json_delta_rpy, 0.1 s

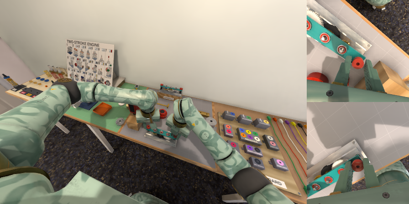R 435 6 60, -2 0 -100, -34 -94 0, 22. L 436 157 63, 0 0 -100, -42 91 0, 26. Base. Head 20 45. Camera 157 28 560, 66 24 -71, 34 -94 0

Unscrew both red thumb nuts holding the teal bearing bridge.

{"right": {"position": {"x": 0.2, "y": -0.5, "z": 0.0}, "rotation": {"roll": -0.2, "pitch": 0.0, "yaw": -9.4}, "grip": 0.33}, "left": {"rotation": {"roll": 0.1, "pitch": 0.0, "yaw": -9.5}, "grip": 0.33}}
